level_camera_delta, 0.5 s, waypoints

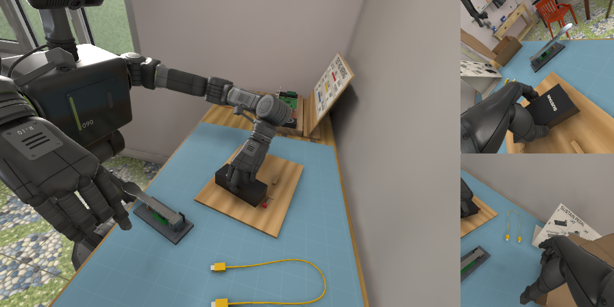R -183 258 197, 0 100 0, 91 0 -42, 80, tips 15 -12 123, 17 106 124, 4 61 110, -13 66 116, -26 80 109. L 54 449 456, 0 100 0, 61 0 79, 51, tips 15 -11 125, 24 -78 126, 6 -78 126, -10 -41 57, -22 -41 52. Base. Camera 495, 3 61 79, 100 -5 0

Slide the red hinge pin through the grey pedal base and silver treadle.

R500500500500500500491t500500500i498500500m502483465r502474451l505459452 L500501499500500500486t503456487i498523495m500523493r500498499l500499499 B500499500
